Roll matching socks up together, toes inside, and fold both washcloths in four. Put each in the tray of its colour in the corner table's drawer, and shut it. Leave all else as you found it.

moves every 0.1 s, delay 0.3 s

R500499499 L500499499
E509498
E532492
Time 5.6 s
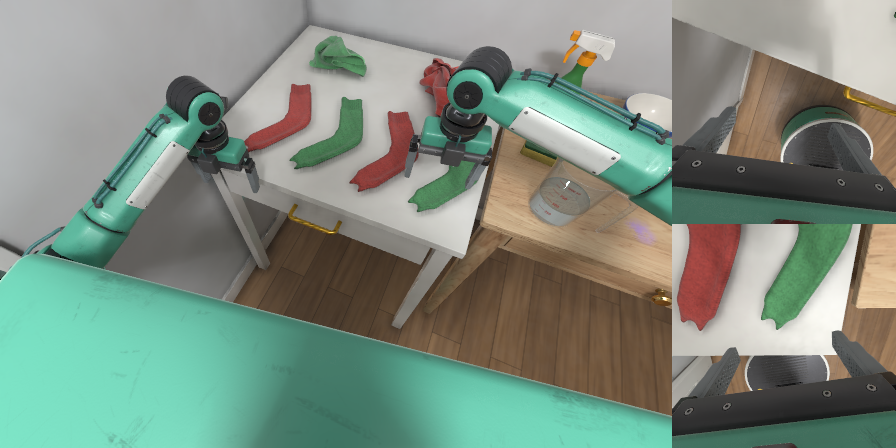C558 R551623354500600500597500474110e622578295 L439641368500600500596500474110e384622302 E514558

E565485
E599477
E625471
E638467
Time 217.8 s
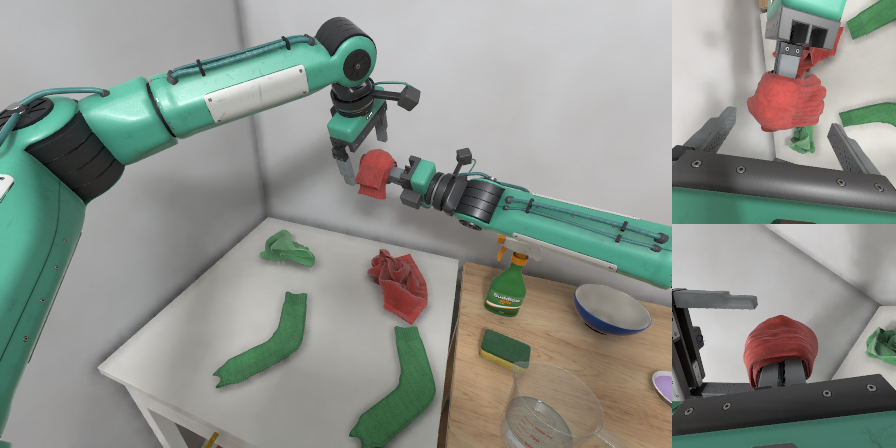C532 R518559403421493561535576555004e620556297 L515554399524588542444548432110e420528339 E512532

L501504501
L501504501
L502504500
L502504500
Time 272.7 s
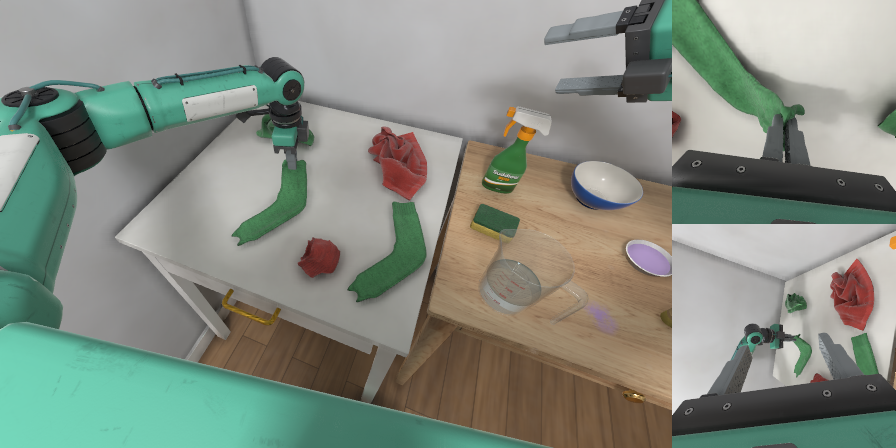C552 R575550361440542568562578506080e656551248 L473629402500600500510500600004e402562344 E512552

L509457487505503499500
L509457486505503499500
L509456485506503499500e498479498
L510457484506504499500
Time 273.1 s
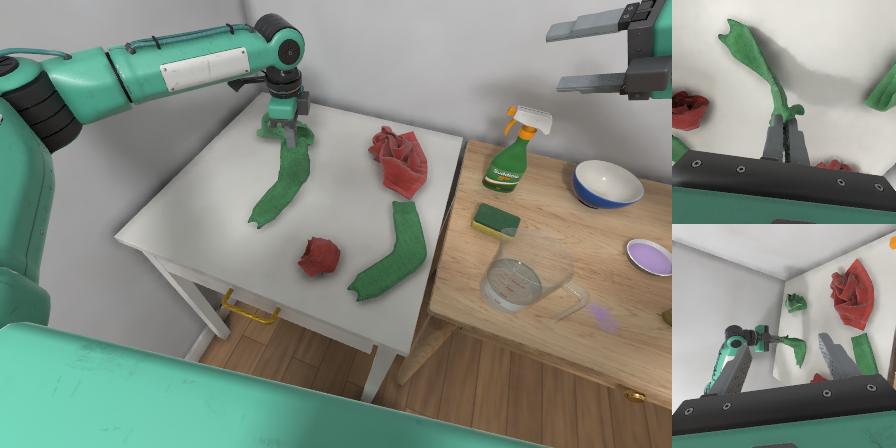C552 R575549361440542568562578506080e656550247 L476610398500600504513496599004e399553343 E512552

L512458484506505499500
L514461482506505500500
L518464479505507500500
L523473474504510500500
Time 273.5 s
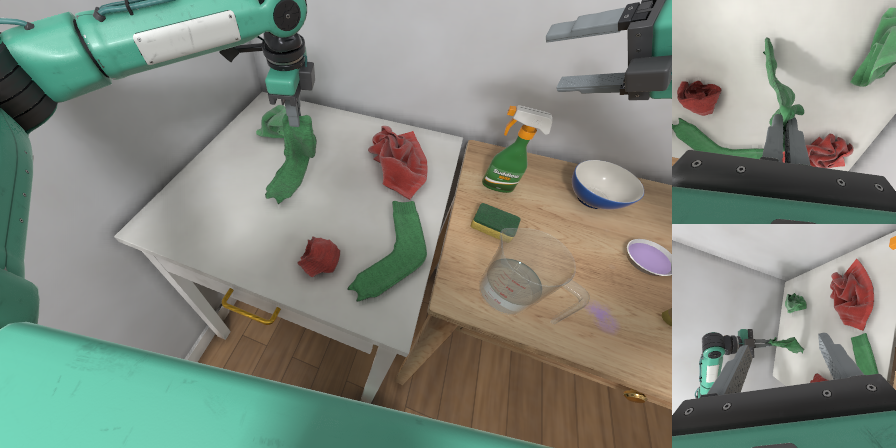C552 R575549361440542568562578506080e656550247 L480592392502599513518487598004e397545342 E512552

L527482470503511500500e513489504
L530489468503512501500e516489505
L532493466503513501500e519491506
L532496466502514501500
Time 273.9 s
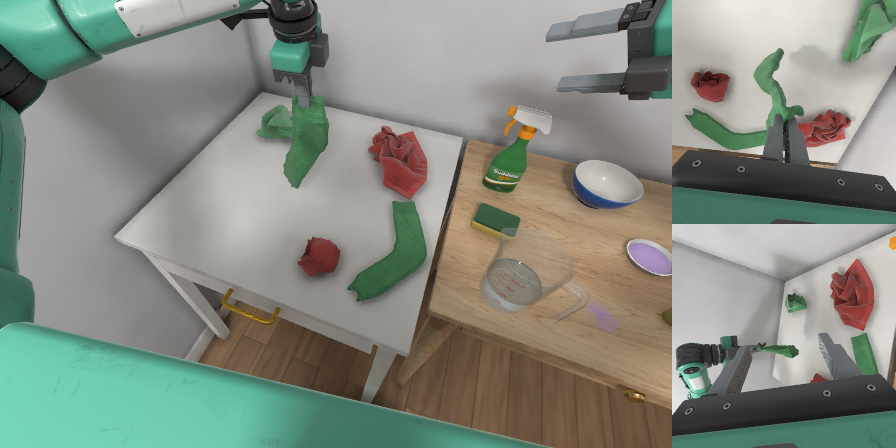C552 R575549362440542568562578506080e656550248 L488577383504598520528480594004e399539342 E512552

L532496466502514501500
L530498465502513500500
L528500463502511500500
L525505462501509500500
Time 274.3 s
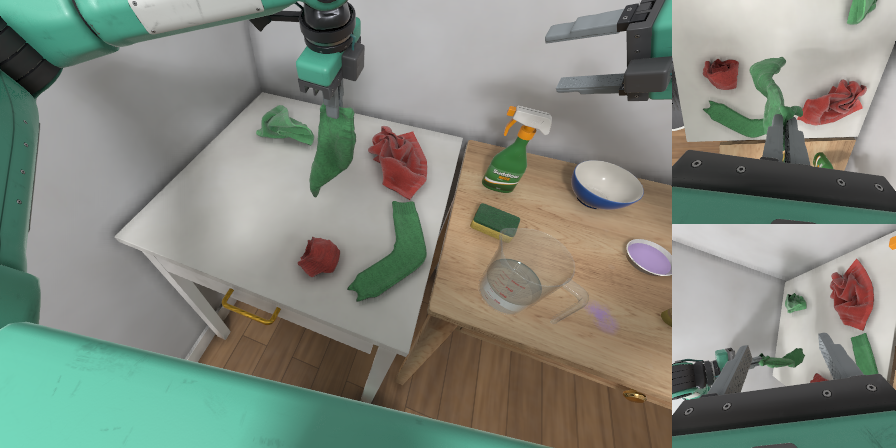C552 R575550362440542568562578506080e656550248 L501574369507597523545477586004e406535344 E512552

L522508460501508499500e520500505
L518512459501506498500e516501504
L516513460502505498500e517502504
L513512465501504498500e518502503
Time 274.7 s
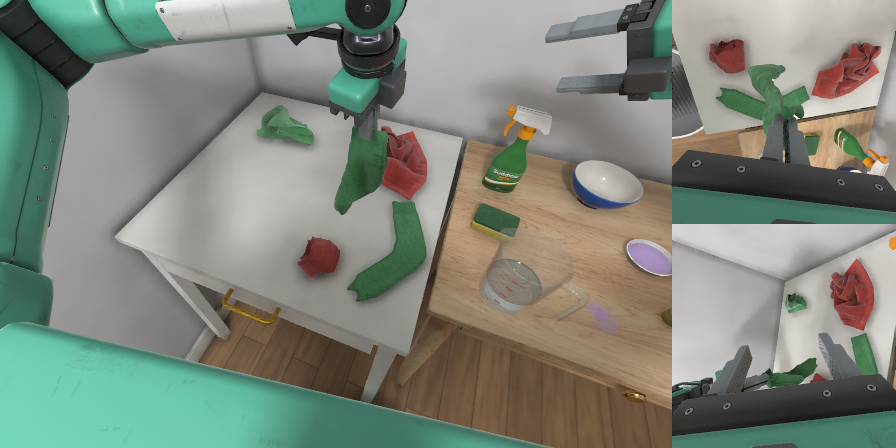C552 R575550362440542568562578506080e656550248 L513574354510596524559474577004e416533347 E512552

L510510471501503498500
L507507478
L505505484500501499500
L502502491
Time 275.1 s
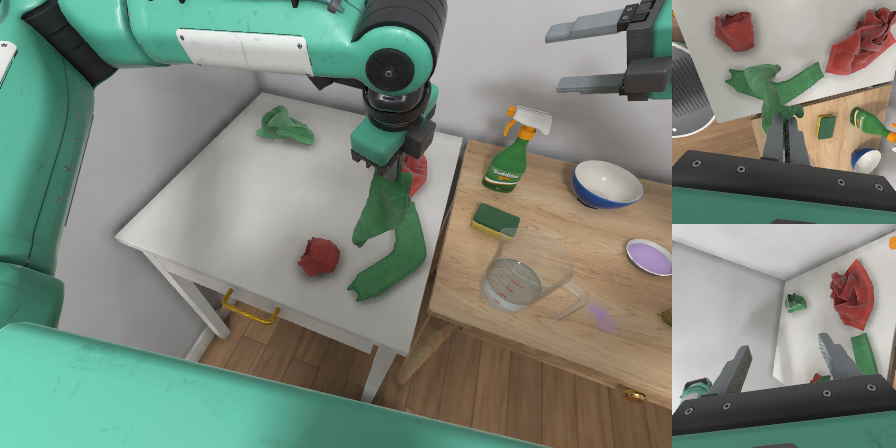C552 R575550362440542568562578506080e656550248 L520580337514596525564471571004e424533348 E512552

L500500496500501500500
hold
hold
hold
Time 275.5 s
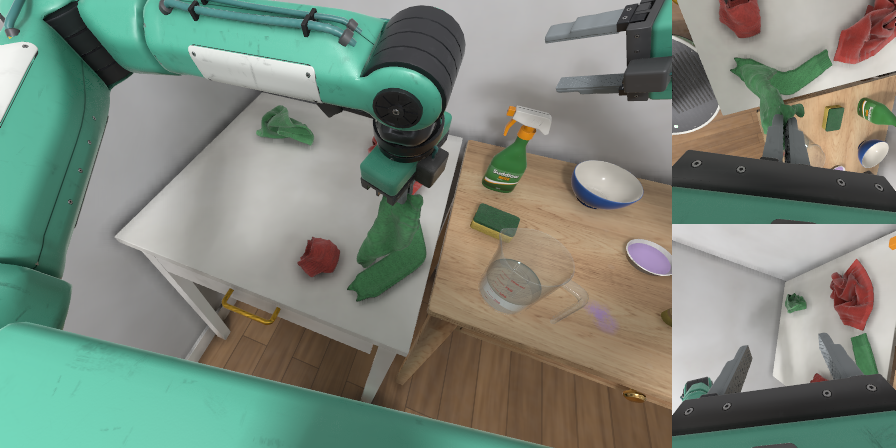C552 R575550362440542568562578506080e655550248 L523582330516595525565470570004e428534349 E512552

hold
hold
L498500499
hold
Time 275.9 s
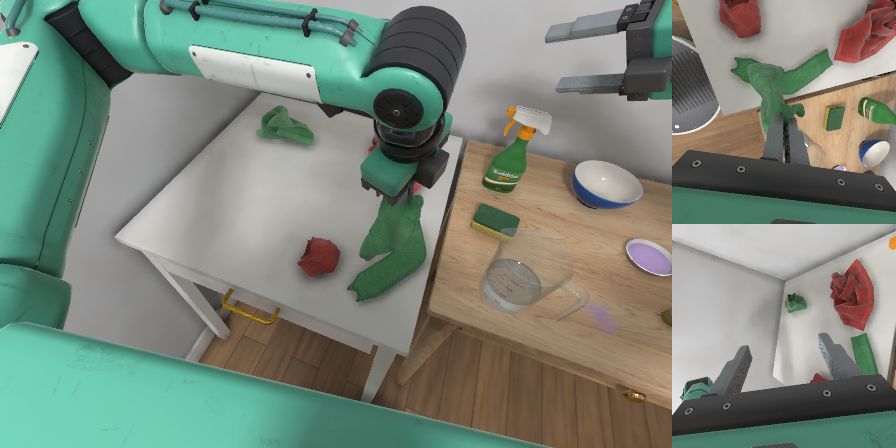C552 R575550362440542568562578506080e656550248 L523582330516595525565470570004e428534349 E512552

L498499499
hold
hold
hold
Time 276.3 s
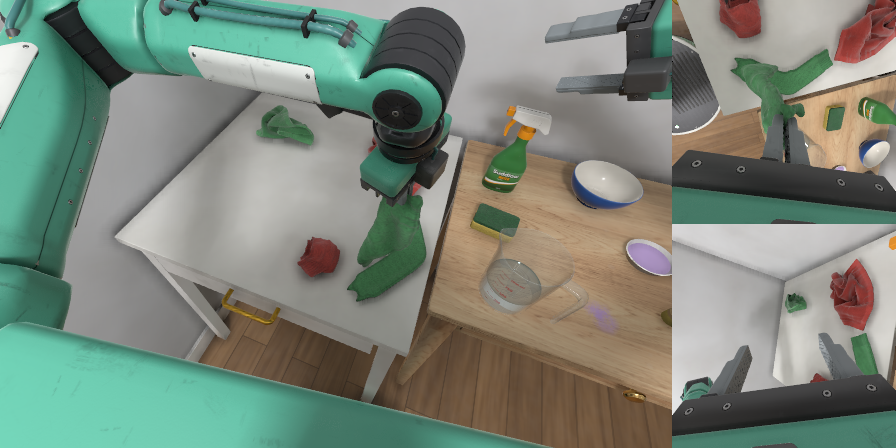C552 R575550362440542568562578506080e656550248 L523582330516595525565470570004e428534349 E512552

hold
hold
hold
hold
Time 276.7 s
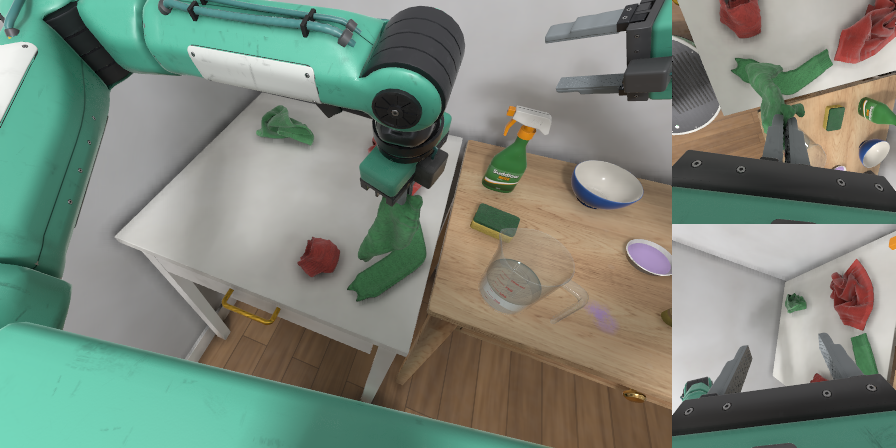C552 R575550362440542568562578506080e656550248 L523582330516595525565470570004e428534349 E512552

hold
hold
hold
hold
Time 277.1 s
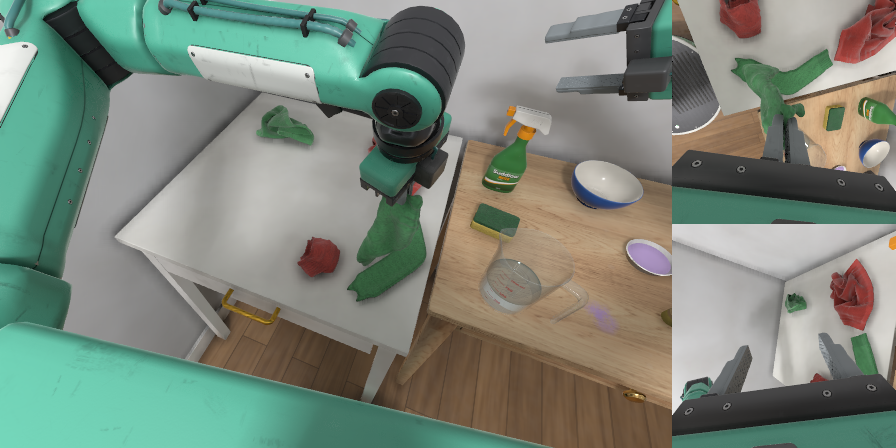C552 R575550362440542568562578506080e656550248 L523582330516595525565470570004e428534349 E512552

hold
L498503496501500499500
L497506492502501499500
L496510488504501498500
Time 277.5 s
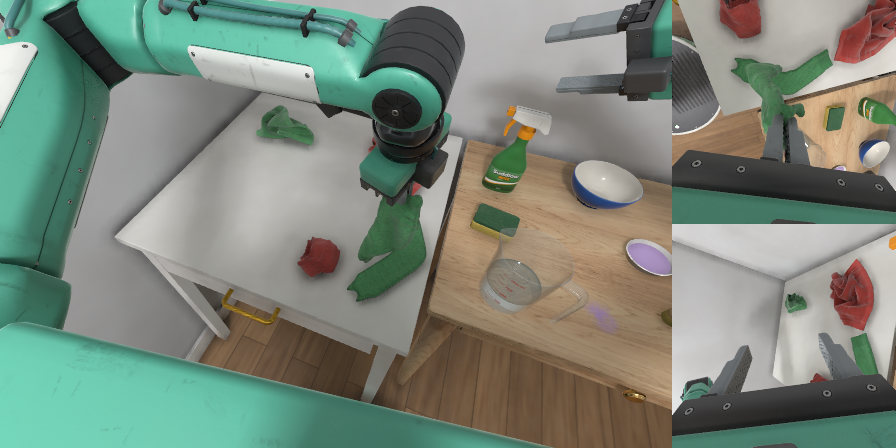C552 R575550362440542568562578506080e656550248 L523582330516595525565470570004e428534349 E512552

L496514486504501498500
L499521486503502498500
L502526489
L508527500499500500500
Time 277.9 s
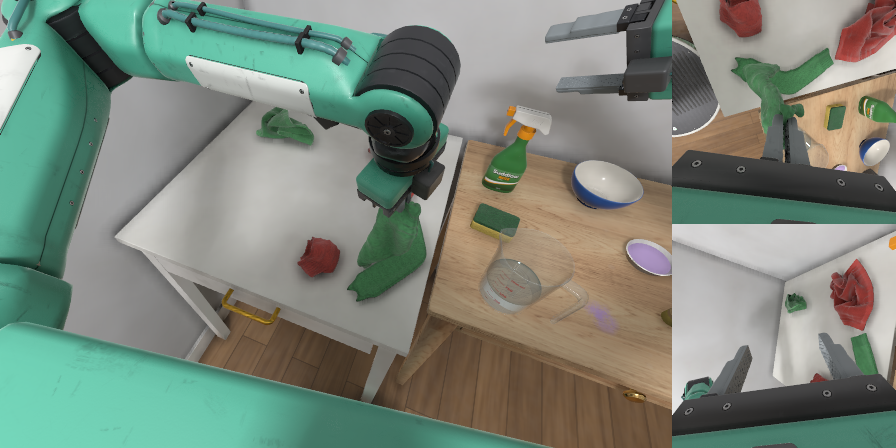C552 R575550362440542568562578506080e656550248 L522585327518594528565467569004e428535349 E512552

L513526510496499502500
L515524516494498503500
L514522519494497503500e510514502
L512521521494495502500e509512501
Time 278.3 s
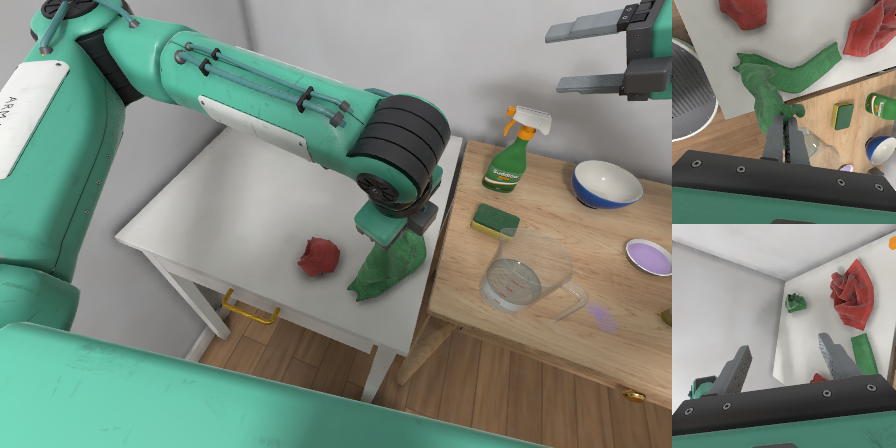C552 R575550362440542568562578506080e656550248 L524595324520594530565465567004e431541350 E512552

L510521522495494502500
L510520523495494501500
L510520524495494501500
L509520524495493501500
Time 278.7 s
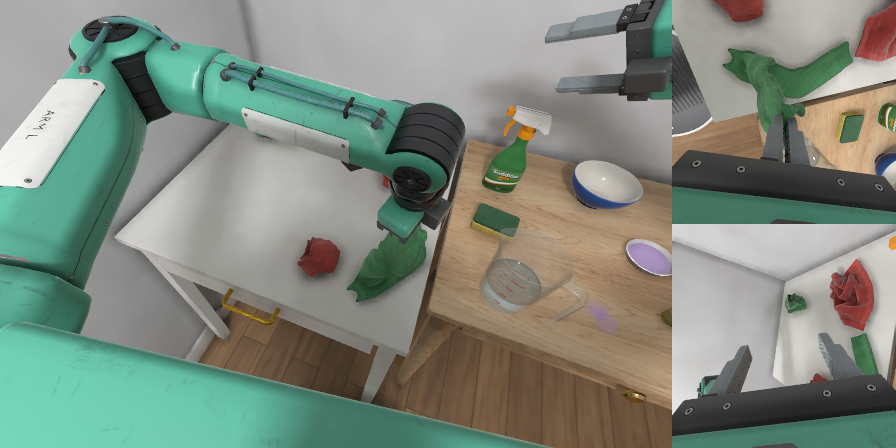C552 R575550362440542568562578506080e655550248 L530605332514597522563475573004e436547351 E512552

L509520523495493502500
L510520523496493502500
L510520523496493501500
L508520524496492501500e511511499
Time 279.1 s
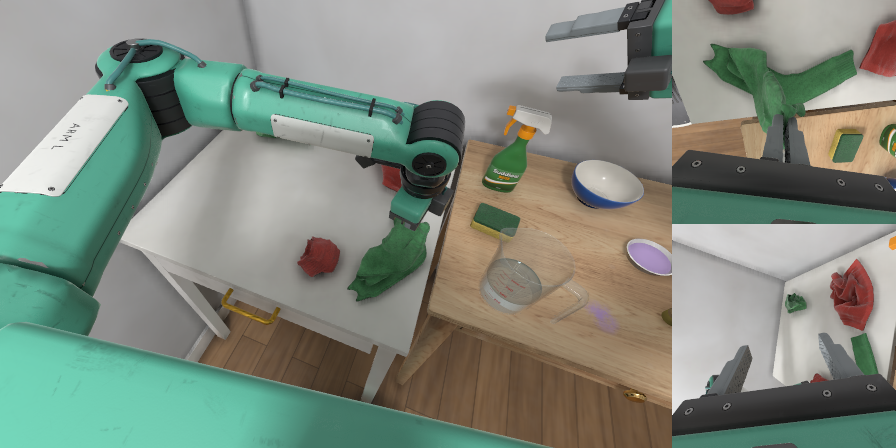C552 R575549362440542568562578506080e655550248 L535614343509598515556482581004e439553351 E512552

L506520524496491501500
L505521524497489501500
L504523524497488501500
L503522525497488501500
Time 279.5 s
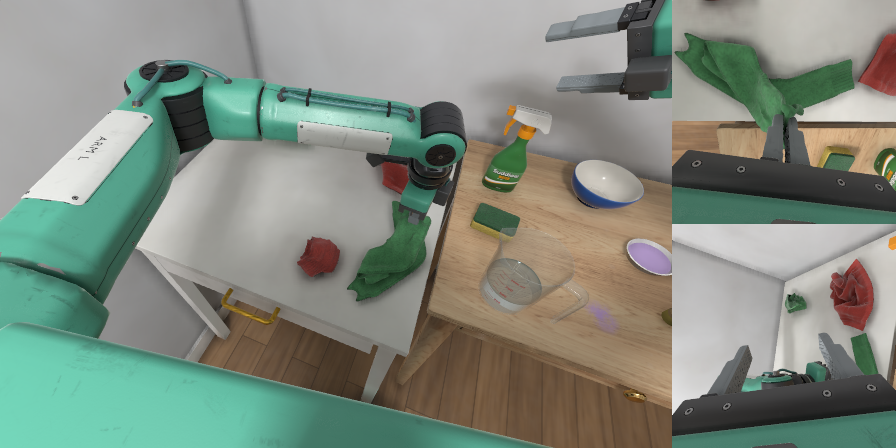C552 R575549362440542568562578506080e655550248 L539624353505599509548490587004e444559350 E512552

L502522524497487501500
L502522524498487500500
L501522523498488500500
L500520519499491500500e513511496
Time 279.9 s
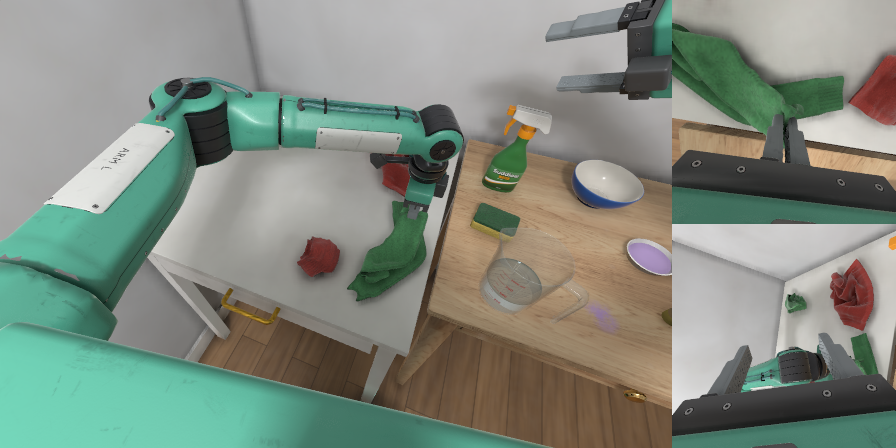C552 R575549361440542568562578506080e655550248 L542634363502600504533496594004e449565349 E512552

L499517515500493500500e512508497
L499513511500495500500
L499509507500497500500
L499504503
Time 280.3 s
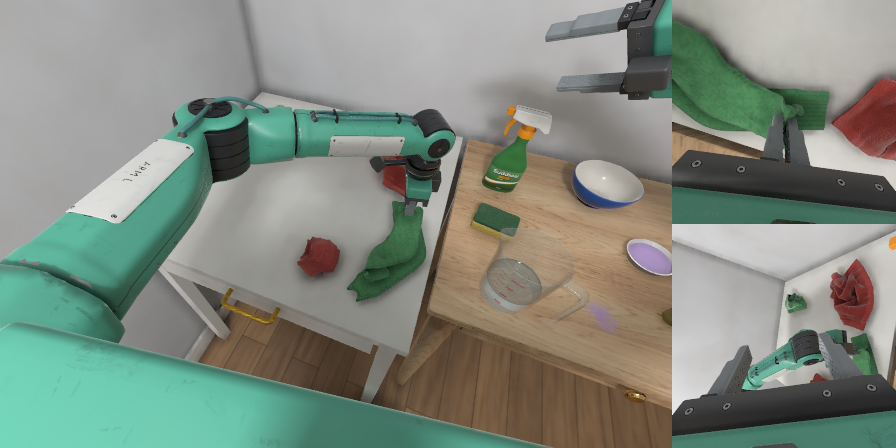C552 R575550361440542568562578506080e655550248 L543644373501600500516500599004e454571348 E512552

hold
hold
hold
hold
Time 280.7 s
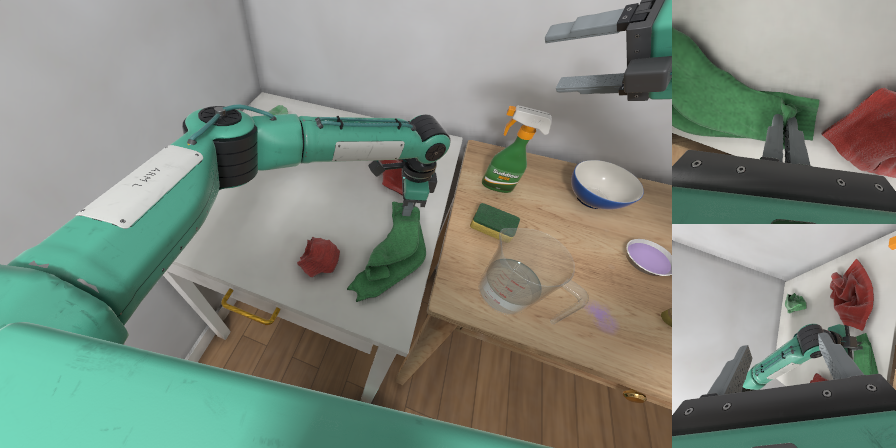C552 R575550361440542568562578506080e655550247 L543648377500600500511500599004e457574347 E512552

L499499500
hold
hold
hold
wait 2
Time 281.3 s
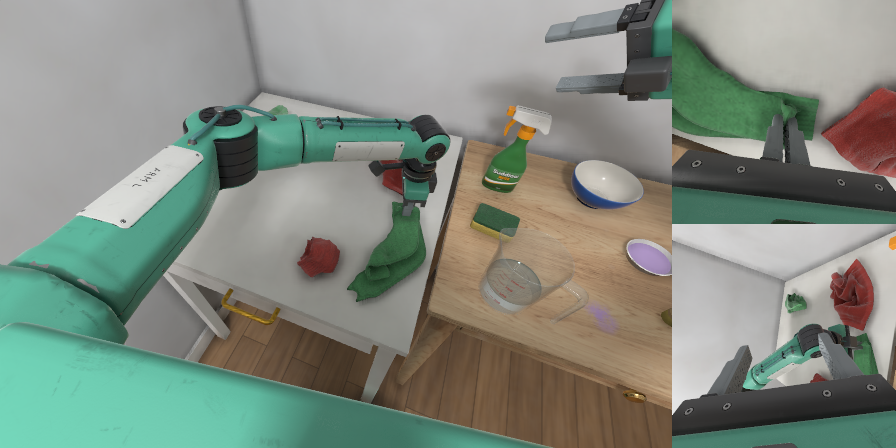C552 R575550361440542568562578506080e655550248 L543648377500600500511500599004e457574347 E512552

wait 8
L499500499
hold
L499501499
L499501499
L498501499
hold
L499501500
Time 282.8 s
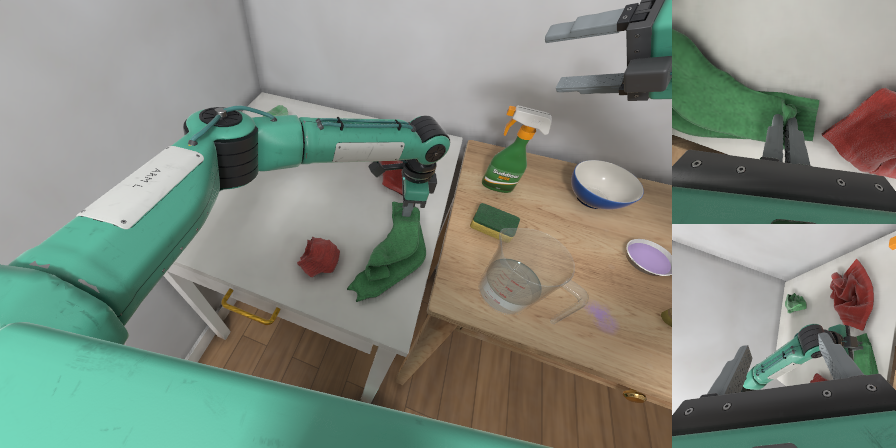C552 R575550361440542568562578506080e655550248 L543649377500600500511500599004e457574347 E512552

hold
L499500499
hold
hold
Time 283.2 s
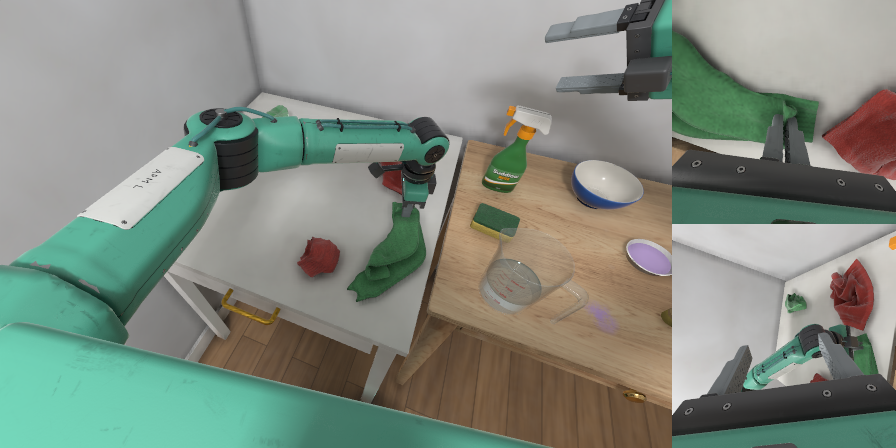C552 R575550361440542568562578506080e655550248 L543650377500600500511500599004e457574347 E512552

hold
L499499499500499500540
L499499499500499500540
L499499499500500500540
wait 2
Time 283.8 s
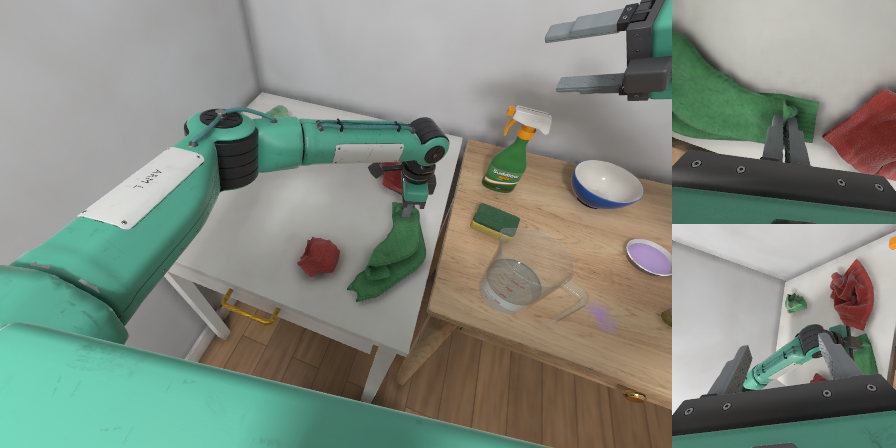C552 R575550361440542568562578506080e655550248 L543650377500600500511500599010e457574347 E512552

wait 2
L499500499
L499501499
L499501500
L499501500
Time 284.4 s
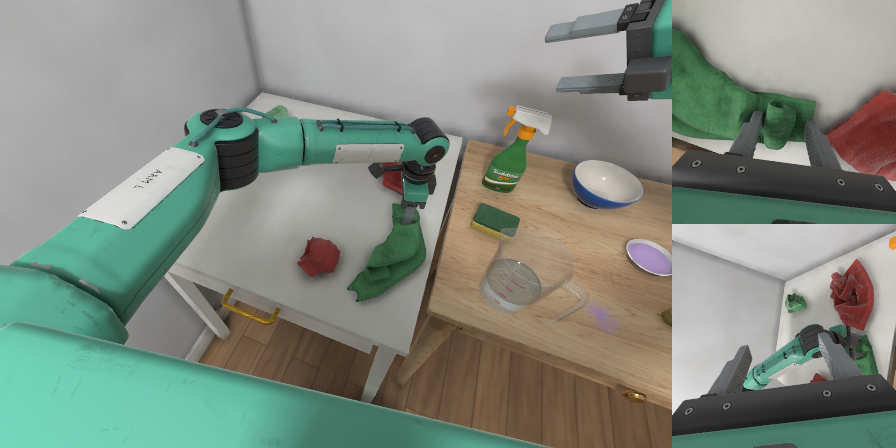C552 R575550361440542568562578506080e655550248 L543650377500600500511500599050e457574347 E512552

hold
L499500499
L499500499
hold
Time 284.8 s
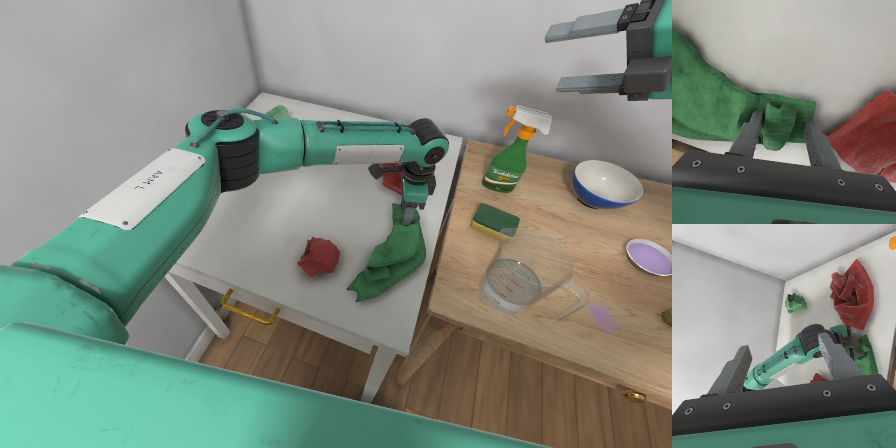C552 R575550361440542568562578506080e655550248 L543650377500600500511500599050e457575347 E512552

hold
hold
L499501499
L499502499
hold
L499502499
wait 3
L499502499500500500494
hold
L499502500501500500494
hold
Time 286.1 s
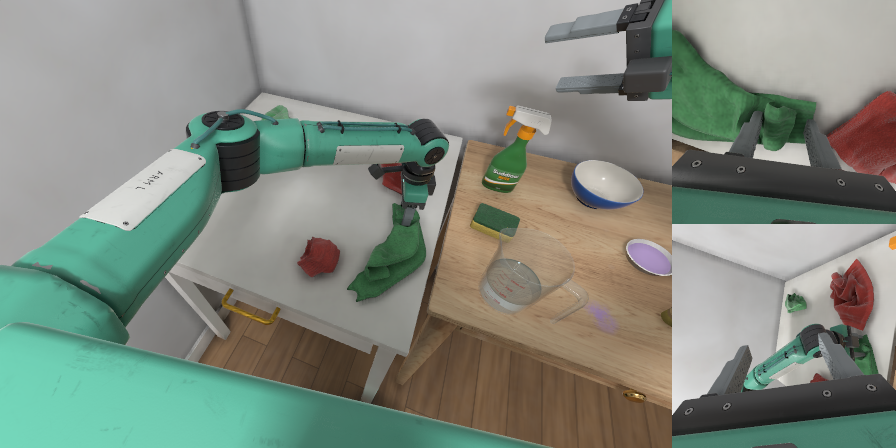C552 R575550362440542568562578506080e655550248 L543651377500600500511500599047e457575347 E512552

L499502499501500500494
hold
L499502500500500500494
hold
